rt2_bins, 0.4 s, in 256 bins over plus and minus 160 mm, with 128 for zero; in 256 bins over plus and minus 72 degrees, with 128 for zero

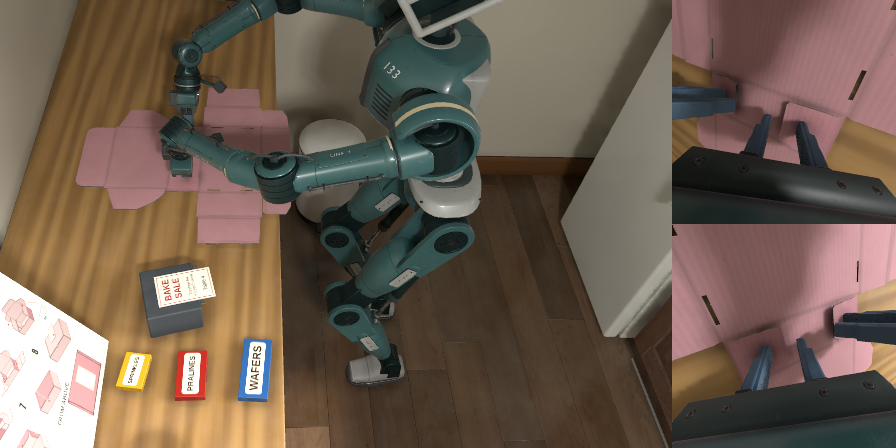R 567 -141 30, 1 42 -91, 0 91 42, 35. L 567 -29 30, 1 -43 -90, 0 90 -43, 35. Base. Camera 391 1154 1227, -12 -64 -76, -99 7 10

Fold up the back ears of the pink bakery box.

0 115 110 179 105 128 128 93 115 146 179 151 128 128 93 128 128 128
